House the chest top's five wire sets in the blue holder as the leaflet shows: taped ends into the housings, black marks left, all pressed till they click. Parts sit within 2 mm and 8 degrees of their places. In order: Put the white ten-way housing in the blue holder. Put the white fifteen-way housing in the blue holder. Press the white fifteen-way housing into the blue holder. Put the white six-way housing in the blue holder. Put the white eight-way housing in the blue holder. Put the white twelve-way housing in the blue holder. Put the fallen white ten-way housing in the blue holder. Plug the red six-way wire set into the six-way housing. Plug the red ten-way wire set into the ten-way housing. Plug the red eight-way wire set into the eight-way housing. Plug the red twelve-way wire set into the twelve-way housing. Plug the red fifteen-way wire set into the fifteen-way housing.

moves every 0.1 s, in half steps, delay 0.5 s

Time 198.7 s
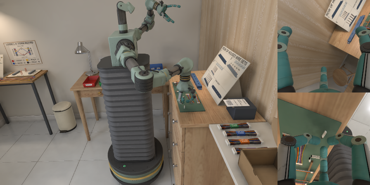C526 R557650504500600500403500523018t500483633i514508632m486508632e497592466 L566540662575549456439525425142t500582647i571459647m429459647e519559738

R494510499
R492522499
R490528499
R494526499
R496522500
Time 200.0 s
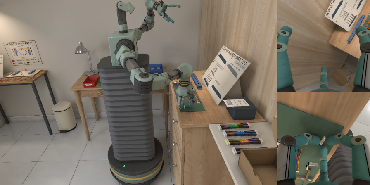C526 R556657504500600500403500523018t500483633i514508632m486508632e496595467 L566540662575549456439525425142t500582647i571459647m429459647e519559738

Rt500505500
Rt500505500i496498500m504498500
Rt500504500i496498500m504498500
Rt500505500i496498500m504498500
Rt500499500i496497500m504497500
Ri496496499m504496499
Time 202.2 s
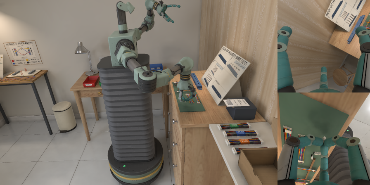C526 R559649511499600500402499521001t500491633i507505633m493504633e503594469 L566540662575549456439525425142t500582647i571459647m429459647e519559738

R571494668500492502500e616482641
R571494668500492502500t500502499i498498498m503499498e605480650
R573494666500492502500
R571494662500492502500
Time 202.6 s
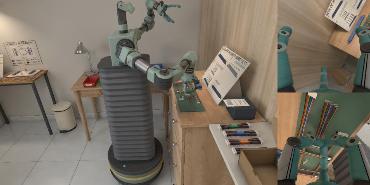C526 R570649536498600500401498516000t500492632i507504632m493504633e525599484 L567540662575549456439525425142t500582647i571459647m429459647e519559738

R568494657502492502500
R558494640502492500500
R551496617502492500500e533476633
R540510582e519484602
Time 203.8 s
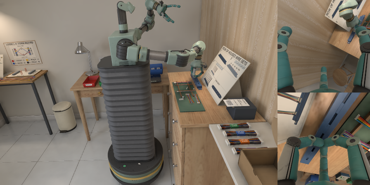C526 R599650600494600500400494505000t500492632i507504632m493504633e558592545 L566540662575549456439525425142t500582647i571459647m429459647e519558738

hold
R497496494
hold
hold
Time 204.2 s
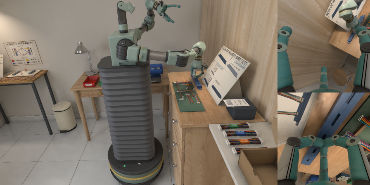C526 R600651600494600500400494505000t500492632i507504632m493504633e558592545 L566540662575549456439525425142t500582647i571459647m429459647e519558738

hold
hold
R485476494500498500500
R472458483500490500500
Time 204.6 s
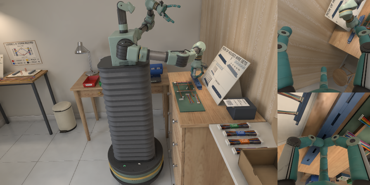C526 R600651600494600500400494505000t500492632i507504632m493504633e558592545 L566540662575549456439525425142t500582647i571459647m429459647e519558738

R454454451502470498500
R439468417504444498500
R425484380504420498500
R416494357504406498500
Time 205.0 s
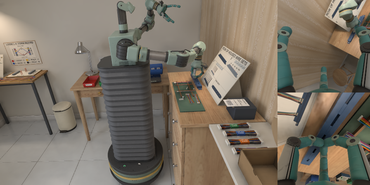C526 R600651600494600500400494505000t500492632i507504632m493504633e558592545 L566540662575549456439525425142t500582647i571459647m429459647e519558738

R410498344504398498500e439486336
R407498340504394498500
R406498342504392498500
R406496342502392498500
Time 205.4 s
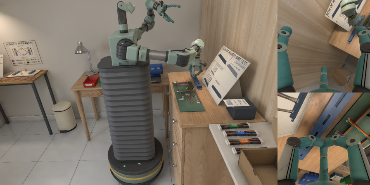C526 R595645594495600500400495493000t500492632i507504632m493504633e557589536 L566540662575549456439525425142t500582647i571459647m429459647e519558738

R406498342502392498500
R408498342500394498500
R413498350500400498500
R419502365500408498500
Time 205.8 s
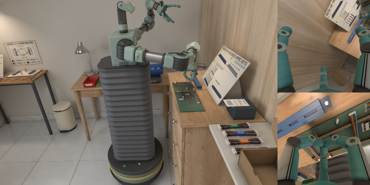C526 R582645571497600500418498443000t500492632i507504632m493504633e549587510 L566540662575549456439525425142t500582647i571459647m429459647e519558738

R439518401500432500500
R460534437500456500500
R480534470500478500500
hold
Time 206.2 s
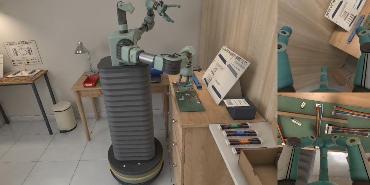C526 R568645547499600500463500407000t500492632i507504632m493504633e532581486 L566540662575549456439525425142t500582647i571459647m429459647e518559738

hold
hold
R498498500
hold
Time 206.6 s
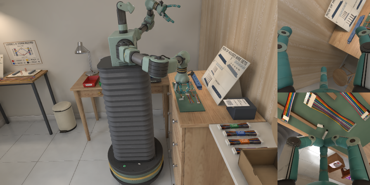C526 R557647528500600500504500400000t500492632i507504632m493504633e515579473 L566539662575549456439525425142t500582647i571459647m429459647e519559738

hold
hold
R500498502
hold
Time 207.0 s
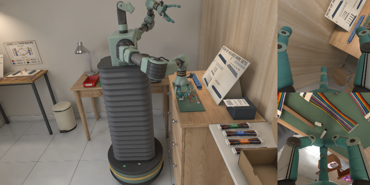C526 R556650527500600500508500400000t500492632i507504632m493504633e513580472 L567540662575549456439525425142t500582647i571459647m429459647e519559738

hold
hold
R498498500
hold
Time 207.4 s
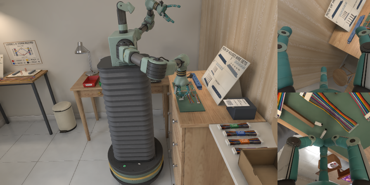C526 R556650527500600500508500400000t500492632i507504632m493504633e513580472 L566540662575549456439525425142t500582647i571459647m429459647e519559738

hold
hold
hold
hold
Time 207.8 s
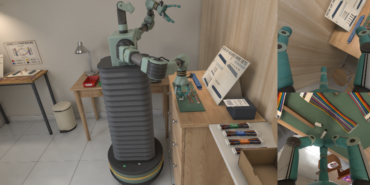C526 R557650527500600500508500400000t500492632i507504632m493504633e514580472 L566540662575549456439525425142t500582647i571459647m429459647e519559738

hold
hold
hold
Ri498499498m502499498
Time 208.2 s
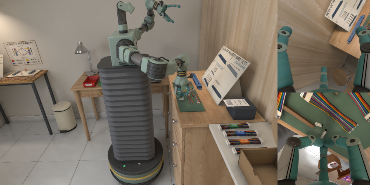C526 R557650527500600500508500400000t500492632i507504632m493504633e514580472 L566540662575549456439525425142t500582647i571459647m429459647e519559738

Rt500498500i501501499m499501499
Rt500494500i505503500m494503500
Rt500491500i507504500m492504500
hold
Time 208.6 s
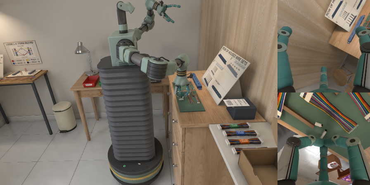C526 R557650527500600500508500400000t500492632i507504632m493504633e514580472 L566540662575549456439525425142t500582647i571459647m429459647e519559738

hold
hold
hold
hold
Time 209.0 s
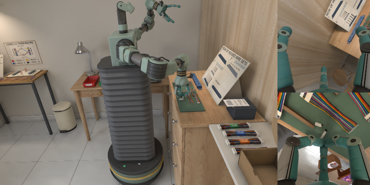C526 R557650527500600500508500400004t500490632i508505632m492505632e514580472 L566540662575549456439525425142t500582647i571459647m429459647e519559738

hold
hold
R496512500
R496522500
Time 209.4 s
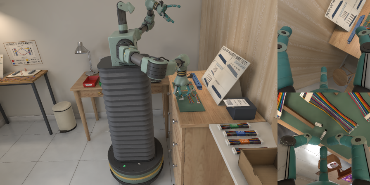C526 R557650527500600500508500400018t500483632i514508632m485508632e514580472 L566540662575549456439525425142t500582647i571459647m429459647e519559738

R496530500
R498526500
R498522500
R498518500
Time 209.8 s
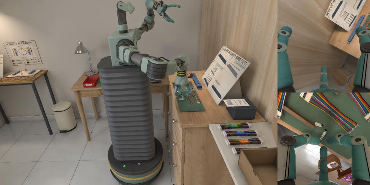C526 R557650527500600500508500400018t500483632i514508632m485508632e514580472 L566540662575549456439525425142t500582647i571459647m429459647e519559738

hold
hold
R498500498
hold
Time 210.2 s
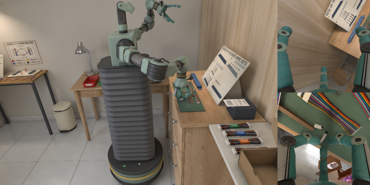C526 R556654527500600500508500400018t500483632i514508632m485508632e514582472 L566540662575549456439525425142t500582647i571459647m429459647e519559738

hold
hold
hold
Rt500503500i498498500m503499500
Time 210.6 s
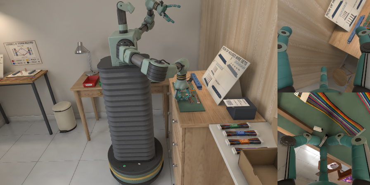C526 R556657527500600500508500400018t500483632i514508632m485508632e514583473 L566540662575549456439525425142t500582647i571459647m429459647e519559738

Rt500505500i496498500m504498500
hold
Rt500504500i496498500m504498500
Rt500504500i496498500m504498500
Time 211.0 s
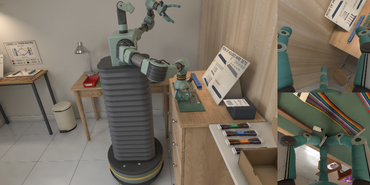C526 R556657527500600500508500400018t500483632i514508632m485508632e514583473 L566540662575549456439525425142t500582647i571459647m429459647e519559738

Rt500504500i496497500m504498500
Rt500499500i496497500m504497500
Ri496497500m504497500
Ri495496499m505497499
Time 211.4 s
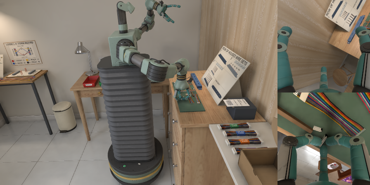C526 R556657527500600500508500400011t500487632i511507632m488507632e514583473 L566540662575549456439525425142t500582647i571459647m429459647e519559738

Rt500503499i498498498m502499498
Rt500505498i496497496m504498496
Ri496497495
Rm504497496
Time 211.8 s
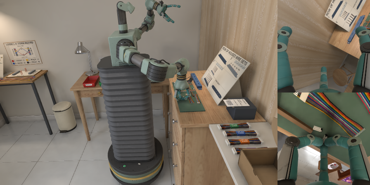C526 R556657527500600500508500400005t500489633i508506633m492506633e514583473 L566540662575549456439525425142t500582647i571459647m429459647e519559738

R498492500
R498482500
R498470500t500504498
R500460502500498500500
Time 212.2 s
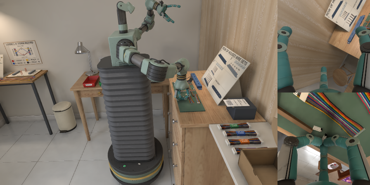C526 R556657527500600500508500400003t500488633i507504634m493505633e514583473 L566540662575549456439525425142t500582647i571459647m429459647e519559738

R514458518500482500500
R533462542500462498500
R559472569498438498500
R580482591498422496500
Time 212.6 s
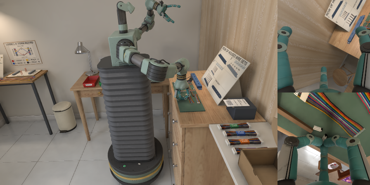C526 R556656527500600500508500400003t500489633i506505633m494505632e514583473 L566540662575549456439525425142t500582647i571459647m429459647e519559738

R592490603498410496500
R596494609498404496500
R597494611498402496500
R595492611498402496500
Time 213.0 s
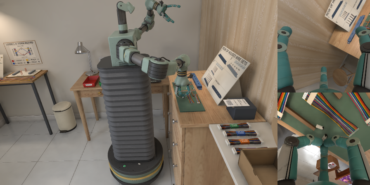C526 R558651529500600500515500401003t500489633i506505633m494505632e516580474 L566540662575549456439525425142t500582647i571459647m429459647e519559738

R594492609498402496500
R594492607497404494500
R587494598498412496500
R577496585498422496500
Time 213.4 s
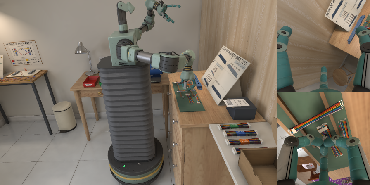C526 R572649544502600500557498418003t500489633i506505633m494505632e532577486 L567540662575549456439525425142t500582647i571459647m429459647e519559738

R558508559498444496500
R540522533500466496500
R522524513
hold
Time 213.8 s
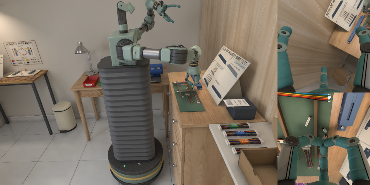C526 R587648562503600499591497458003t500489633i506505633m494505632e547574504 L566540662575549456439525425142t500582647i571459647m429459647e519559738

hold
hold
hold
hold
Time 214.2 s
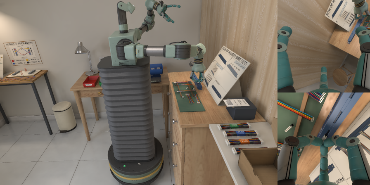C526 R598649573505600500600495493003t500489633i506505633m494505632e554573518 L566540662575549456439525425142t500582647i571459647m429459647e518558738

hold
hold
R496498497
hold
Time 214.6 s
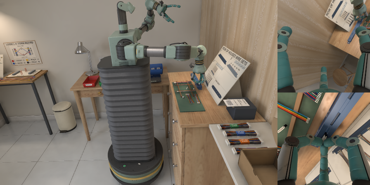C526 R600651574506600500600494495003t500489633i506505633m494505632e554575519 L566540662575549456439525425142t500582647i571459647m429459647e519558738

hold
hold
hold
hold
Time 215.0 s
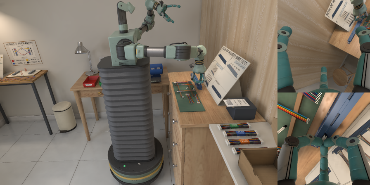C526 R600651574506600500600494495003t500489633i506505633m494505632e554575519 L566540662575549456439525425142t500582647i571459647m429459647e518559738

R498498496
R500500496
R500502496
R500504496
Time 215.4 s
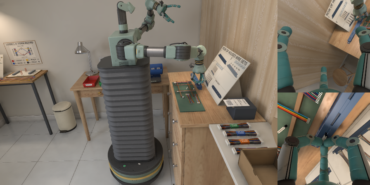C526 R599651574506600500600494495003t500489633i506505633m494505632e554575519 L566540662575549456439525425142t500582647i571459647m429459647e519559738

R498506498
R498506498
R498506498
R498504498
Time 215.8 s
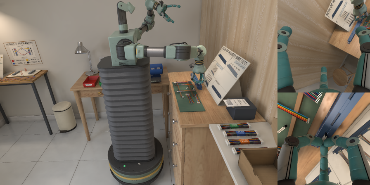C526 R600651574506600500600494495003t500489633i506505633m494505632e554575519 L566540662575549456439525425142t500582647i571459647m429459647e519559738

hold
hold
hold
hold
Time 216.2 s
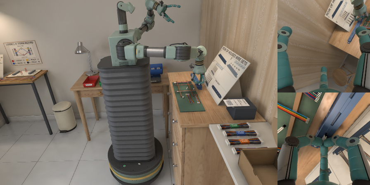C526 R600653573506600500600494495003t500489633i506505633m494505632e554576519 L566540662575549456439525425142t500582647i571459647m429459647e519559738

R498500498499500506500
R498504498500500512500t500506497i494496495m505496496
R498510498t500506496i493495494m506495495
R498518498501498508500t500507496m507495494
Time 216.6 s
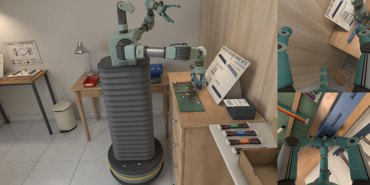C526 R600653574506600500600494495003t500489633i506505633m494505632e554576519 L566540662575549456439525425142t500582647i571459647m429459647e519559738

R498524498i493494494
R498528496
R498526496i492493493m507494494
Rt500508496m508493494
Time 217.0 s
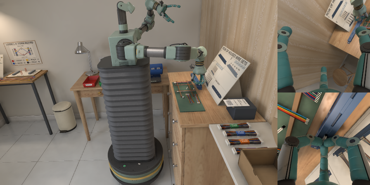C526 R600654574504600500600496494003t500489633i506505633m494505632e554576521 L566540662575549456439525425142t500582647i571459647m429459647e519558738

R498514496i491493493m509493493
R498504496t500509496i490492493
R498494496i490492492m510492493
R498488496t500510495i489492491m511492492
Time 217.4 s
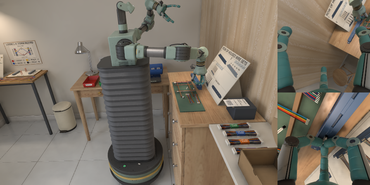C526 R600654574501600500600499495002t500489631i506505632m494505631e555577522 L566540662575549456439525425142t500582647i571459647m429459647e519559738

R498488496i488491490m511492491
Rt500511493i488491489m512491489
Ri487491488
Rt500512492i486490487m513491488
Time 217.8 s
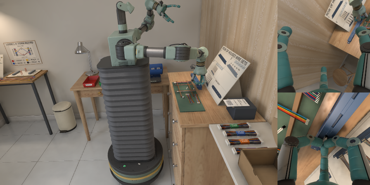C526 R600654574500600500600500495002t500489631i506505631m494505631e555577522 L566540662575549456439525425142t500582647i571459647m429459647e519559738

Ri486490486m514490487
Rt500513491i485490485m514490486
Ri485489485m515489486
Rt500514490i484489484m515489485
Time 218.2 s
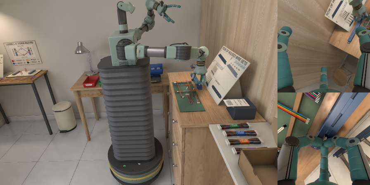C526 R600654574500600500600500495002t500489632i506505632m494505632e555576522 L567540662575549456439525425142t500582647i571459647m429459647e519559738

Ri484488483m516489484
R496498499t500514489i483488482m517488483
R496500499t500515489
R498502498t500515488i482487481m518488482
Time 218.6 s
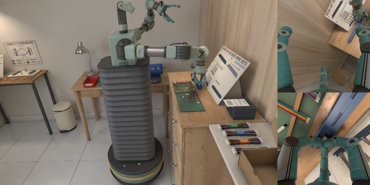C526 R600653573500600500600500495002t500489632i506505632m494505632e555576522 L566540662575549456439525425142t500582647i571459647m429459647e519558738

R498502498t500516488i481487480m518487481
R498500498
hold
hold
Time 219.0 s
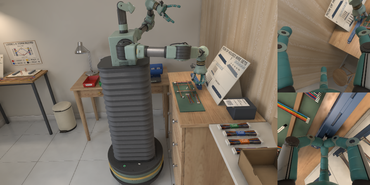C526 R600653573500600500600500495002t500489632i505505632m494505632e555576522 L566540662575549456439525425142t500582647i571459647m429459647e519559738

Rt500513490i484489484m515489485
Rt500505497i493495495m506496495
Rt500499500i501500500m499500500
Rt500498500i502501500m498501500
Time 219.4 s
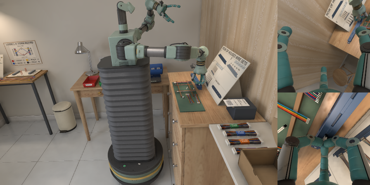C526 R600653574500600500600500495002t500489632i505505632m494505632e555576522 L566540662575549456439525425142t500582647i571459647m429459647e518558738

Rt500496500i503502500m497502500
Rt500495500i503503500m497503500
Rt500494500i508504500m493504500
Rt500496500m493503500
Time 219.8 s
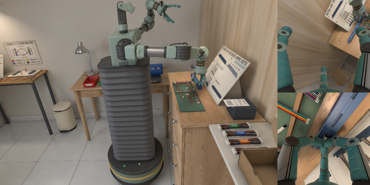C526 R600654574500600500600500495002t500489632i505505632m494505632e555576522 L566540662575549456439525425142t500582647i571459647m429459647e519558738

Rm494501500
Ri503500500
hold
R496490497498500500500
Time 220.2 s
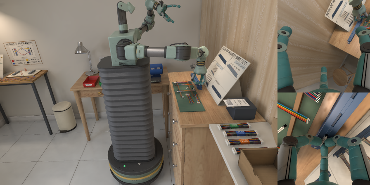C526 R600654573500600500600500495008t500486632i508507633m492507632e555576522 L566540662575549456439525425142t500582647i571459647m429459647e519558738

R491482493496500502500
R482480486491500505500
R473486479487500510500
R475496481487500508500
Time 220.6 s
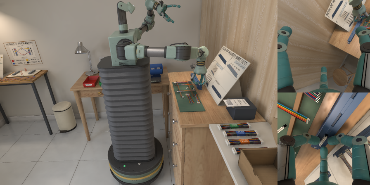C526 R600654573500600500600500495020t500482632i515510633m485509632e555576522 L566540662575549456439525425142t500582647i571459647m429459647e519559738

R482504486
R491514495
R496520497
R498528498
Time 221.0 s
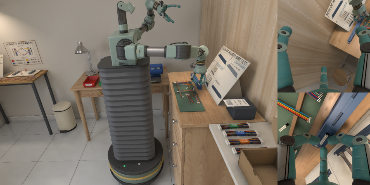C526 R599652573499600498600501495021t500481632i516509633m484509632e555575522 L566540662575549456439525425142t500582647i571459647m429459647e519559738

R496532497
R495530495i502501503
Ri504502506e500526504
R495512491i505503508
